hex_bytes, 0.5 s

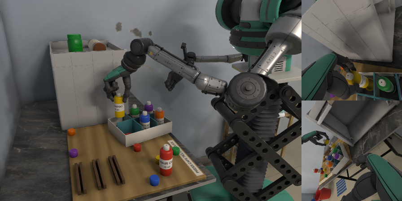R 140 312 1055, 12 20 -97, -93 37 -4, 96, tips 15 -12 123, 21 106 124, 4 106 125, -13 107 122, -28 104 102. L -112 301 784, 1 100 0, 90 -1 -43, 28, tips 15 -26 124, 24 -69 125, 7 -70 125, -10 -43 56, -22 -41 51. Base. Camera 1146, 0 37 93, 100 -1 0

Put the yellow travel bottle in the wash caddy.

8008008008008008000008008008008008008008008008008008008008008008007F580CA5781684E802DC1800800800800800800800800800800800800800800800800800800
